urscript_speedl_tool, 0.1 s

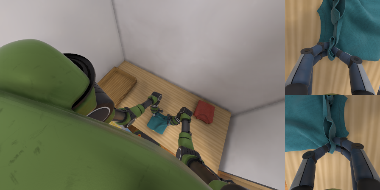R 253 970 205, -25 95 18, 54 -2 84, 0, tips 0 -4 142, 12 8 145, -12 9 144. L 143 970 276, 27 95 -15, -54 1 -84, 0, tips 0 3 141, 12 -10 146, -12 -14 144. Base. Camera 1021, 0 89 45, 100 0 0

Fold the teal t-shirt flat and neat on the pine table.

speedl(in_tool([-0.004, -0.026, 0.013, 0.00, 0.00, 0.00]), a=5) # right
rq_move(254) # right
set_thumb([0.000, 0.000, 0.000]) # right
set_index([0.000, 0.000, 0.000]) # right
set_middle([0.000, 0.000, 0.000]) # right
speedl(in_tool([0.000, 0.018, 0.021, 0.00, 0.00, 0.00]), a=5) # left
rq_move(255) # left
set_thumb([0.000, 0.000, 0.000]) # left
set_index([0.000, 0.000, 0.000]) # left
set_middle([0.000, 0.000, 0.000]) # left
set_base([0.000, 0.000, 0.00])
